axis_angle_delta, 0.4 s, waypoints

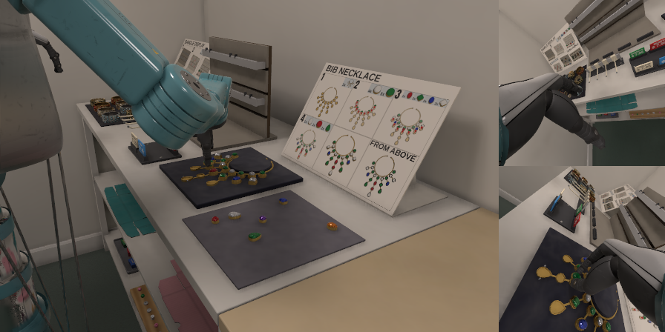R 435 -254 55, 0 0 -100, 76 65 0, 6, tips 15 31 124, 15 60 126, 6 44 68. L 372 283 238, 0 0 -100, -100 0 0, 96, tips 15 12 123, 21 -106 124, 4 -106 125. Base. Camera -297 -807 418, 80 47 -39, 51 -86 0

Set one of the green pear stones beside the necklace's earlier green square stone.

right position: 1.1 4.9 -1.1; rotation: 0.02 0.02 1.00 17.0; gripper: 0.0; thumb: 0.1 0.5 -0.1; index: 0.1 -0.6 -0.2; middle: 0.0 0.0 0.0
left position: 0.0 0.0 0.0
base: 0.0 0.0 0.0
